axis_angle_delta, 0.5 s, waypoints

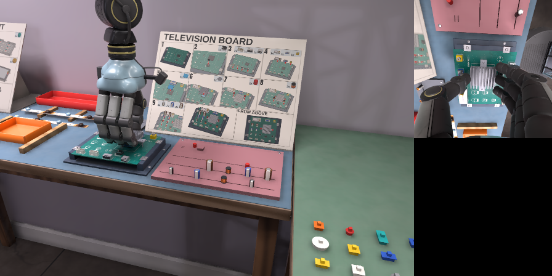R 633 -130 57, -3 0 -100, -99 10 3, 51, tips 0 -38 176, 30 35 178, 0 36 178, -30 35 178. Camera -27 -426 379, 89 14 -43, 16 -99 2

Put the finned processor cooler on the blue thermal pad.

position: 0.0 0.0 -0.6; rotation: 0.07 -0.85 0.52 0.7; gripper: 3.6; thumb: 0.0 1.1 -0.2; index: 0.0 -0.6 -0.1; middle: 0.0 -0.7 -0.1; ring: 0.0 -0.6 -0.1
